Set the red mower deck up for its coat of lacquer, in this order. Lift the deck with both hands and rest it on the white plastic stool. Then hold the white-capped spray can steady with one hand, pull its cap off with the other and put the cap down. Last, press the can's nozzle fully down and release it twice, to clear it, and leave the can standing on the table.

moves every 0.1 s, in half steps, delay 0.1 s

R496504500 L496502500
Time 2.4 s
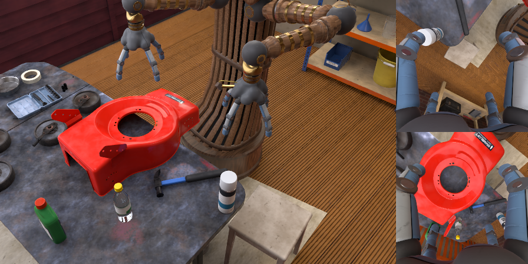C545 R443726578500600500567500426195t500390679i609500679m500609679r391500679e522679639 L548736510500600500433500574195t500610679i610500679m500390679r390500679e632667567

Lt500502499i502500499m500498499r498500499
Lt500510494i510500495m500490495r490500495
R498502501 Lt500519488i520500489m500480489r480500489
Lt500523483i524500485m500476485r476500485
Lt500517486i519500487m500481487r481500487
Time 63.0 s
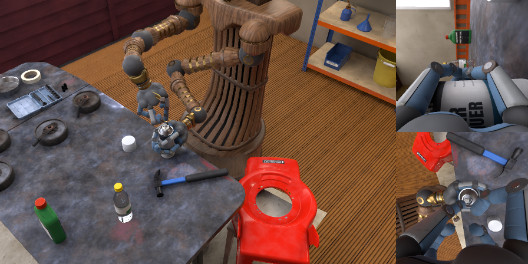C545 R467767551537593496408537511016t500499679i534500632m500534632r466500632e433738651 L455806535431504428451571551002t500510670i509501670m500488670r490501669e472808685

R505446576t500501499e428478555 L499496498t504474478
R505458576e433486553 L502482495t504474478e490484491
R505468563 L512464486502498499500t504474477e483472486
R504478544 L518448477502494499500t504474477e479464476
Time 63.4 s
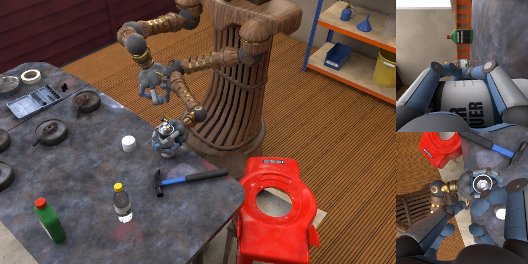C545 R469757567536593495408537511015t500500678i534500632m500534632r466500632e420735661 L456802534431504427450571550002t500510670i509501670m500488670r490501669e471805683

R502490525 L532446462502492499500t504474477e474464461
R499498509 L546456445500490500500t504474477e475470441
L561474428499486498500t504474477e479480426
L571492417501482497500t504474477e485492419
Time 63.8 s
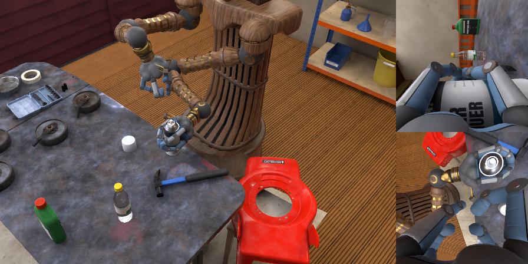C545 R469755570537593495408537511015t500500678i534500632m500534632r466500632e418734663 L467792523438504422447571546002t500510670i509501670m500488670r490501669e466799670

L578498412502480499500t504474477e491500414
L579502411500480500500t504474477e495498413
L578502414500482500500t504474477e499496411
L576504413502482499500t504474477e501494412
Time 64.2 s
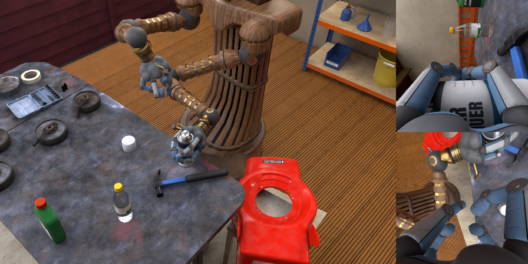C545 R469755570537593496408537511015t500500678i534500632m500534632r466500632e418734663 L485791503449503414440571538002t500510670i509501670m500488670r490501669e465800650

L578504412502480499500t504474477i473509480e504490413
L578502412500480500500t504474477e507490416
L576502413500480500500t504474477e512488416
L578500412502480499500t504474477e516488417
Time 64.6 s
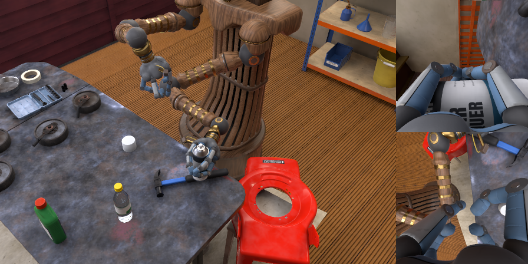C545 R469755570537593496408537511015t500500678i534500632m500534632r466500632e418734663 L503791483462503408436571529002t500510670i509501670m500488670r490501669e467798631

L575506416502480499500t504474478e519490422
L568514421502482499500t504474478e520494430
L556526432499484498500t504474478e523504442
L545540448499488498500t504474477e523514457
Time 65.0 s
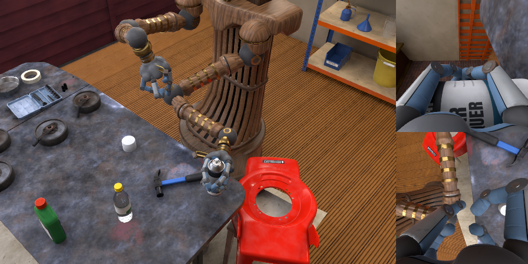C545 R469755570537593496408537511015t500500678i534500632m500534632r466500632e418734663 L519794465474503403433571520002t500510670i509501670m500488670r490501669e472799614

L534548462502490499500t504474477
L524548470502492499500t504474478
L514542481502494499500t504474478
L503534492t504474478
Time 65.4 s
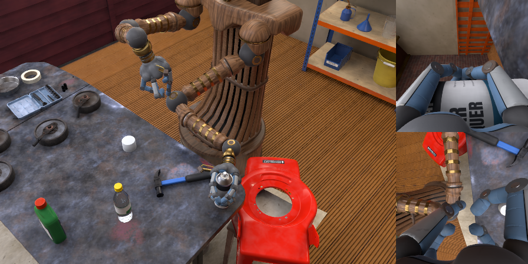C545 R469755570537593496408537511015t500500678i534500632m500534632r466500632e418734663 L525804458480503402432571517002t500510670i509501670m500488670r490501669e477804610

L497520499t504474478
L496510502t504474478
L496504502500500500500t502486490i486503491m503507496r510503494
Lt500500499i499500500m500501500r501500500
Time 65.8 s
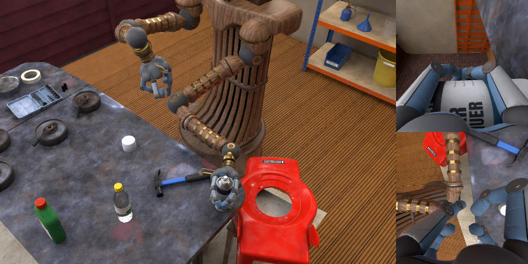C545 R469755570537593496408537511015t500500678i534500632m500534632r466500632e418734663 L526806458480503402431571516003t500510670i509501670m500488670r489501669e477807610

Lt500501500i501500500m500499500r499500500
Lt500501500i501500500m501499500r499501500
Lt500501499i501500499m501499499r499501499
Lt500501499i501500499m501498499r499501499
Lt500514503i516499504m502486504r486501504
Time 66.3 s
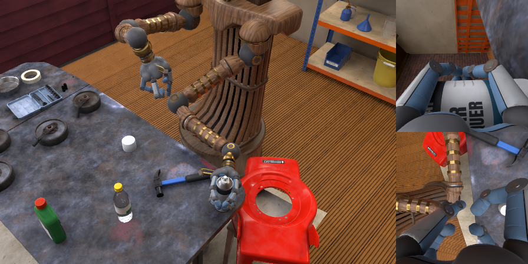C545 R469755570537593496408537511015t500500678i534500632m500534632r466500632e418734663 L525806458480503402431571516010t500514671i513502670m498484670r486500670e477806610

Lt500527507i530498507m502472508r472501508
Lt500537507i541498507m502461508r461500508
Li537499504r471500505
Lt500519502i522500502m500479502r479499502
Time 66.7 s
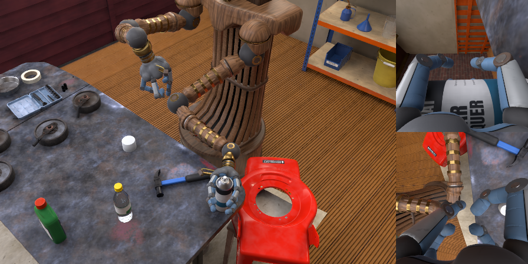C545 R469755570537593496408537511015t500500678i534500632m500534632r466500632e418734663 L525806458480503402431571516081t500550678i551500678m501449679r451501678e477806610

Lt500514500i514500500m499485500r484500500
Lt500516500i512500500m499484500r483500500
Lt500517500i515500500m500482500r482500500
Lm500488500
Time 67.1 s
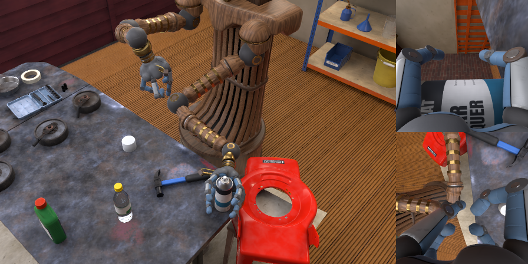C545 R469755570537593496408537511015t500500678i534500632m500534632r466500632e418734663 L525806458480503402431571516120t500569679i569500679m500430679r431500679e477806610

Lm500494500
hold
Lt500501500
L497500499
L497498499e497488497
L499494507
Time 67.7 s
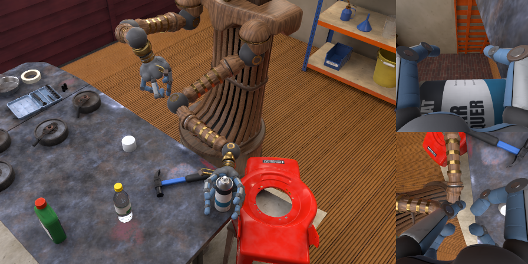C545 R469755570537593496408537511015t500500678i534500632m500534632r466500632e418734663 L525806458480503402432571516131t500576679i575500679m500424679r425500679e477805610

L501490517
L505488533
L509486551
L511486565e483496536
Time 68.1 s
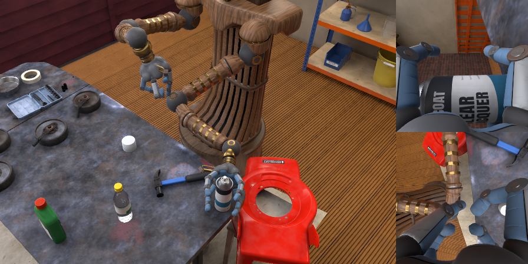C545 R469755570537593496408537511015t500500678i534500632m500534632r466500632e418734663 L527803463480503402431571516132t500576679i575500679m500424679r425500679e475805614

L514486572500500500500
L514486577
L513486580e486502548
L514488577e487498545
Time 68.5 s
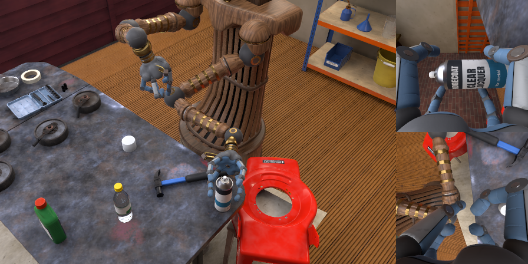C545 R469755570537593496408537511015t500500678i534500632m500534632r466500632e418734663 L530799480480504402431571516132t500576679i575500679m500424679r425500679e471804624

L513488575e489500544
L512492562e492502536
L507494543
L502498525
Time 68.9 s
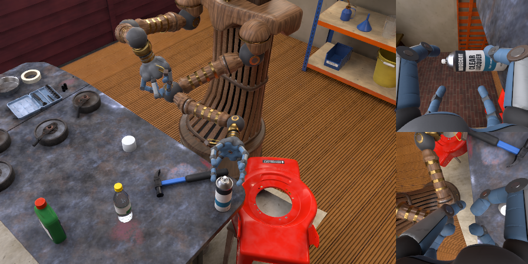C545 R469755570537593496408537511015t500500678i534500632m500534632r466500632e418734663 L533797495480503402431571516132t500576679i575500679m500424679r425500679e469805633

R497504499
L498502501
hold
hold
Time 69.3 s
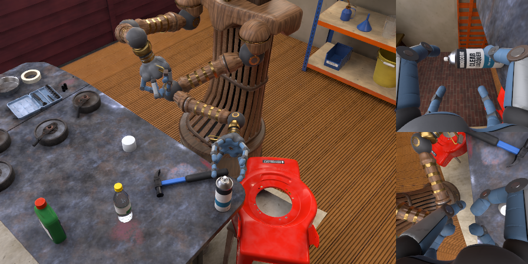C545 R469755570537593496408537511015t500500678i534500632m500534632r466500632e418734663 L533796497480503402431571516132t500576679i575500679m500424679r425500679e469805633

Rt500495503i501500505m500501505r499500505
Rt500468511i511500525m500512525r489500525
Rt500429511i540500544m500540544r460500544
Rt500415502i559500540m500559540r441500540
Rt500424489i557500521m500557521r443500521
